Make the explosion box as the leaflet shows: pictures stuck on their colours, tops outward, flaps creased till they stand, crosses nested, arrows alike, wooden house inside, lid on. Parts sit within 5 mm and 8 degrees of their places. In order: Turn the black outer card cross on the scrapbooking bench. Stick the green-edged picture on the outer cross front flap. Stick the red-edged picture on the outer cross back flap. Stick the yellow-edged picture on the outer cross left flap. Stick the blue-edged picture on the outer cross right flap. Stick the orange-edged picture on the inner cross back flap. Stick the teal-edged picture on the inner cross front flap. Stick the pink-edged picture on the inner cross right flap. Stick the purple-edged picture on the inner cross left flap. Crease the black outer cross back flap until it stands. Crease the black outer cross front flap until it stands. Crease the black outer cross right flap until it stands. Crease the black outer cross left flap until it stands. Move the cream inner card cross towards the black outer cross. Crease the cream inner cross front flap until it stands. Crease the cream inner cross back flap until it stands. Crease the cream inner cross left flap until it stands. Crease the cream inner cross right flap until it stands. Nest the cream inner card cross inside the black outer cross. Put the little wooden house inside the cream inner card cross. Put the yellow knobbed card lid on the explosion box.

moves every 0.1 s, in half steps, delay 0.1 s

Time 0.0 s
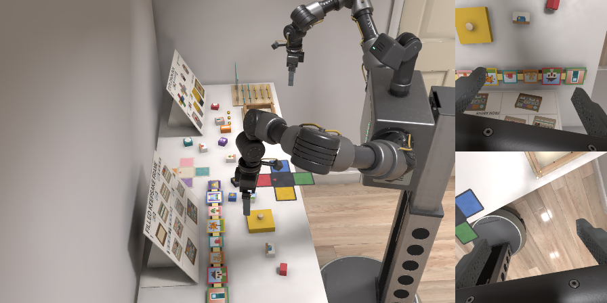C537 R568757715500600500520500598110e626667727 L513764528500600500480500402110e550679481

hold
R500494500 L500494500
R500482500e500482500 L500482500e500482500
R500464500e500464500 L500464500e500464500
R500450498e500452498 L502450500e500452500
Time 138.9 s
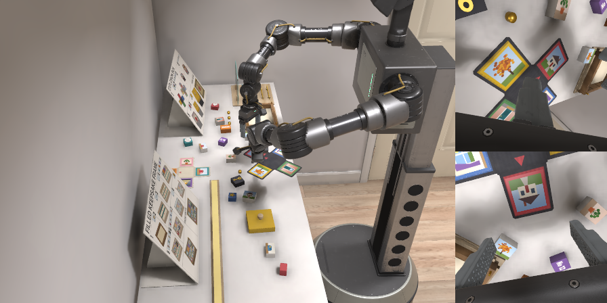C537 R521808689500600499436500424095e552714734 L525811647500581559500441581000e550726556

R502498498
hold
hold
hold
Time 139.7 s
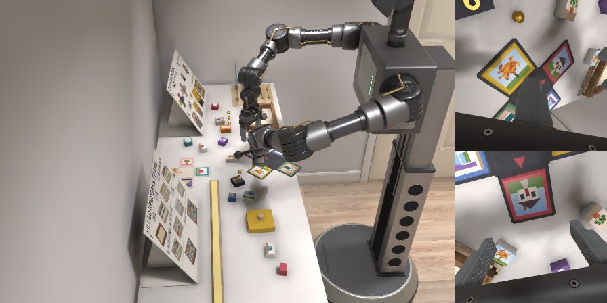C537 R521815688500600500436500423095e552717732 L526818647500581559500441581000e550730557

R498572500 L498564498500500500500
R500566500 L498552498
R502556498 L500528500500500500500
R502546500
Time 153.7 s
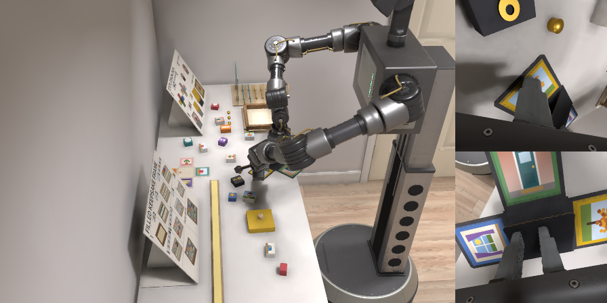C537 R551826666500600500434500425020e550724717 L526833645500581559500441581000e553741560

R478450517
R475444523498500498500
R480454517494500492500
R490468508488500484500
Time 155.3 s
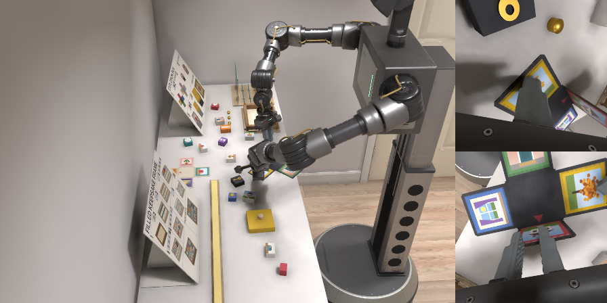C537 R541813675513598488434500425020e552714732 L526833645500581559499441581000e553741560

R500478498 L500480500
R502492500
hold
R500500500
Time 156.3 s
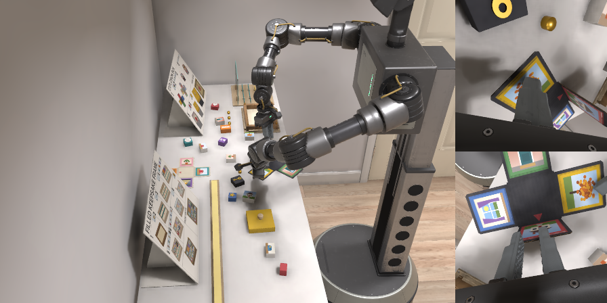C537 R541809674513598488434500425020e552712733 L526830645500581559499441581000e553739559

R502498498498468504500
R502498498496448508500
R502498496494430510500e496478484
R504500496492416512500 Le498494504
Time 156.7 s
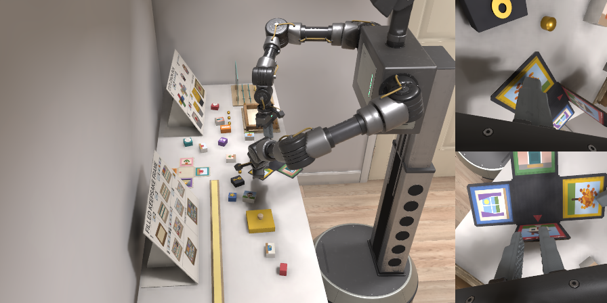C537 R541809674513599490452497413020e551711731 L526830645500581559499441581000e553739559

R504500496494412512500
R504500496494410512500
R504500498494408512500
R504498498494406512500
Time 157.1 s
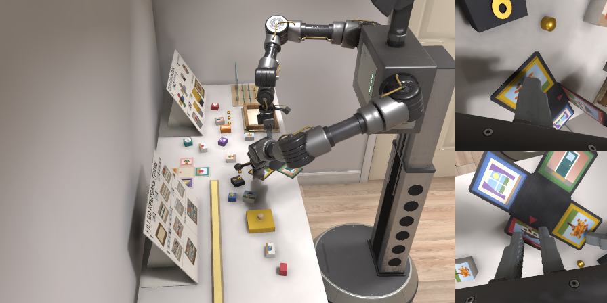C537 R542809673510599492512491401020e550706727 L526830645500581559499441581000e552738559

R504500496496408510500
R504500496496408508500e497478472
R504498496496408508500
R504500496498406508500e498492486
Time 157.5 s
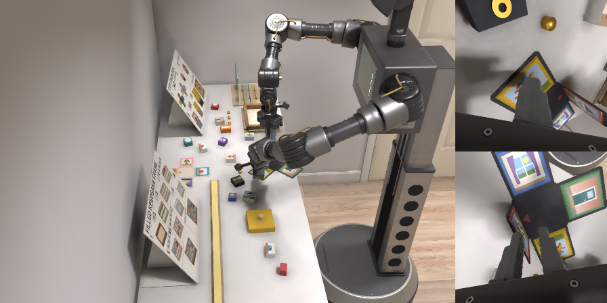C537 R543809673507600494571491430020e550702723 L526830645500581559499441581000e552738559

R502500496498408508500
R504502496498408508500
R504500498500408508500e500504490
R506498498500408506500e500514498
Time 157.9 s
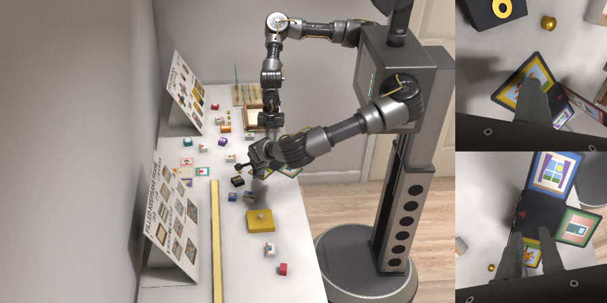C537 R543809672504600497599496490020e549699720 L526830645500581559499441581000e552738559

R506500496502408504540e498514502
R514498484502408506540
R531502467502414504540
R560498438502440502540
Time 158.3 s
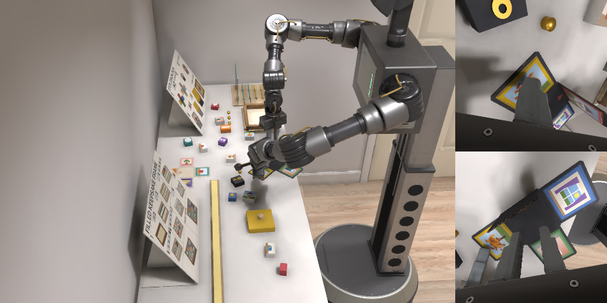C537 R545809670501600499584500554030e549701718 L526830645500581559499441581000e552738559

R582498416500470502540
R587498409500490500536
R580498420500498500500
R560498442
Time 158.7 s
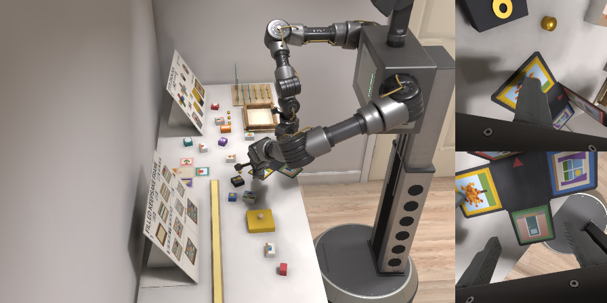C537 R560809655500600500566500575088e548702702 L526830645500581559499441581000e552738559

R539500463
R519500481
hold
hold
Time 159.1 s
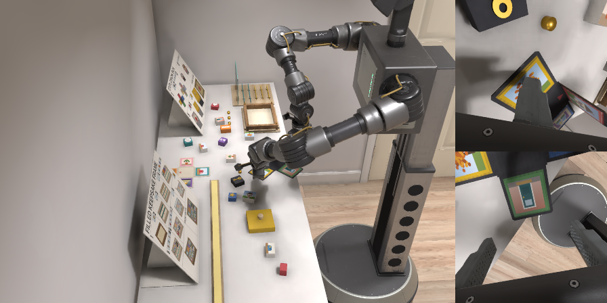C537 R569809646499600500566500575095e550703692 L526830645500581559499441581000e552738559

R500500500
hold
R500512500
R500536500
R500556500
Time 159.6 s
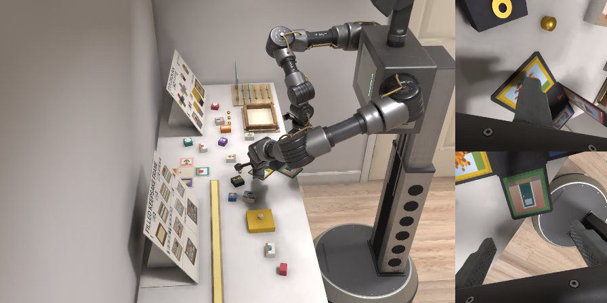C537 R569809646500600500566500575095e550704691 L526830645500581559499441581000e552738559

R500568500e502566502
R500572500e504576508
R502570502502500500500e508574502
R500562502e508554498
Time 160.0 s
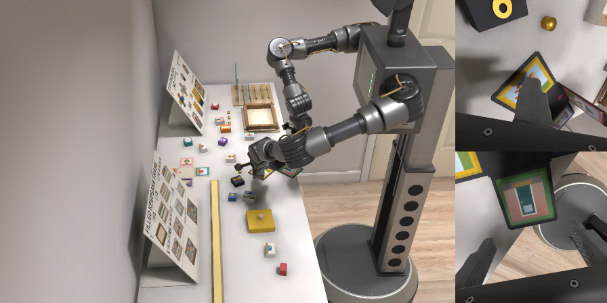C537 R569823646500600500566500575095e550717691 L526830645500581559499441581000e552738559

R502552500500500500500e508548502
R500538498e508544508
R500522500e506534512
R500510500e502516510
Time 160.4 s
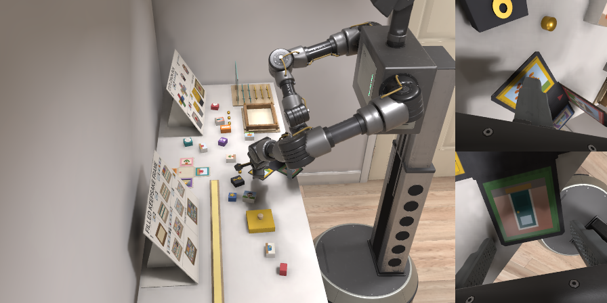C537 R569834646500600501566499575095e552728692 L526830645500581559499441581000e552738559

Re502510504
hold
hold
hold
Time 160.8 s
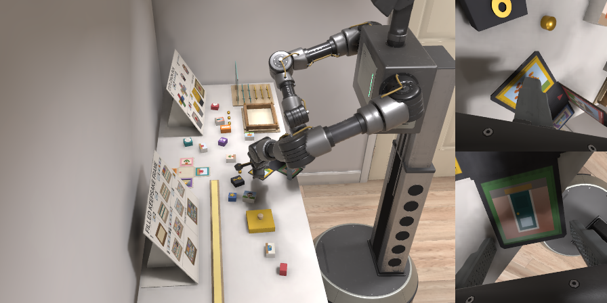C537 R569835646500600500566500575095e552730693 L526830645500581559500441581000e552738559

R500502502502500498482
hold
hold
hold
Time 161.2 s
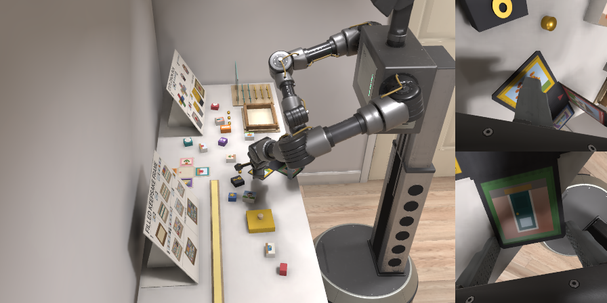C537 R569835646500600500566500576084e552730693 L526830645500581559499441581000e552738559

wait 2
R502494500492500490490
R500484502483500480500
R496474502477500473500
R496472504475500471500
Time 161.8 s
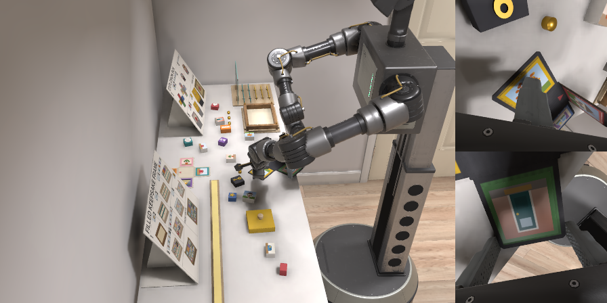C537 R569833646509599493565500576084e552730699 L526830645500581559499441581000e552738559

R496472504473500469500
R494474506471500469500
R492474506471500469500
R490476508473502469500
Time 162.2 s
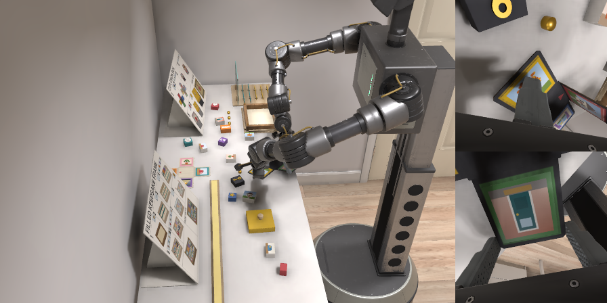C537 R568828647527593477565500576084e551729715 L526830645500581559499441581000e552738559

R490476508473500469500
R490480508473500471500
R494486506483500480500
hold
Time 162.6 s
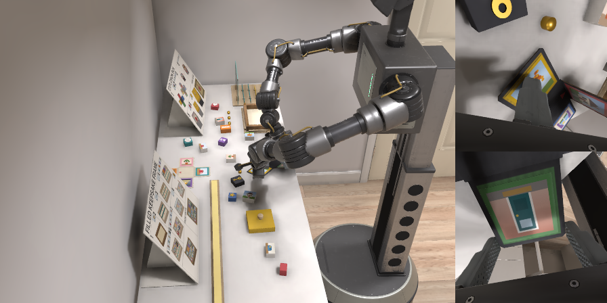C537 R566822649548578459565500576084e553731725 L526830645500581559499441581000e552738559

hold
hold
hold
hold
hold
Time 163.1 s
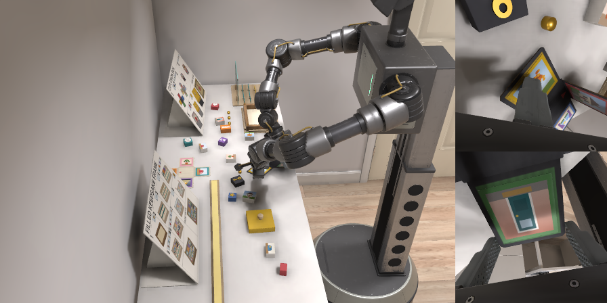C537 R566822649549577458565500576084e554732726 L526830645500581559499441581000e552738559

R500500500500500500511
hold
hold
hold
R502500500500500502500
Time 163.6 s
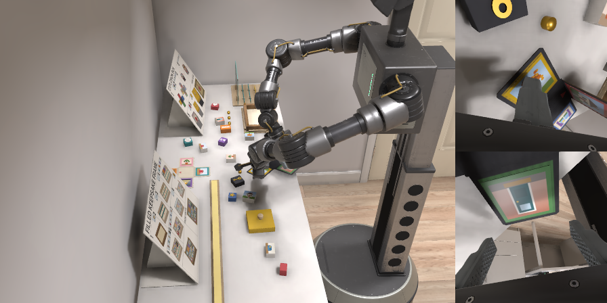C537 R566822649549577458565500576095e554732726 L526830645500581559499441581000e552738559

R506500498506500508500
R510498494512500516500
R518496489523500525500
R524494489531500533500
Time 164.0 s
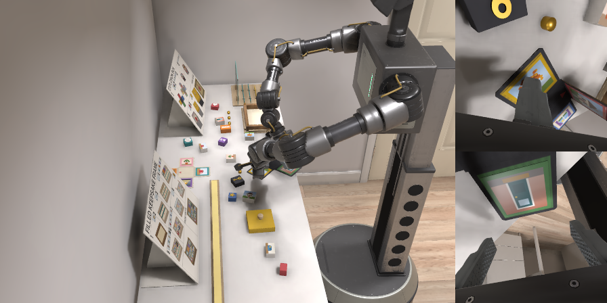C537 R567822648544581462565500576095e553731725 L526830645500581559499441581000e552738559

R528492487535500539500
R526490487535500541500
R524488487533500539500
R522488489531500535500
